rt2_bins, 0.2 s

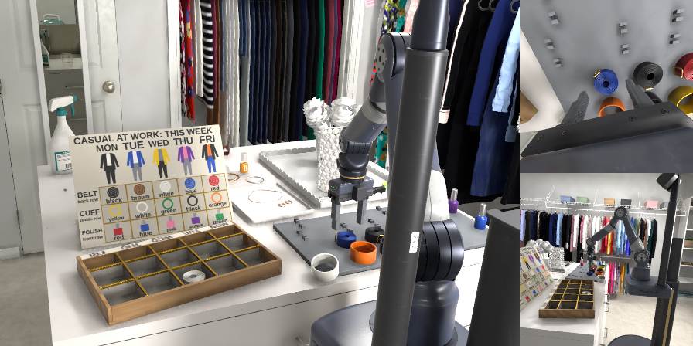R 475 -108 986, -1 0 -100, 10 -99 -1, 71. Base. Camera -624 626 1592, 86 -37 -34, -39 -92 3

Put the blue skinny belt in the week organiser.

0 128 128 128 128 127 128 91 128 128 128
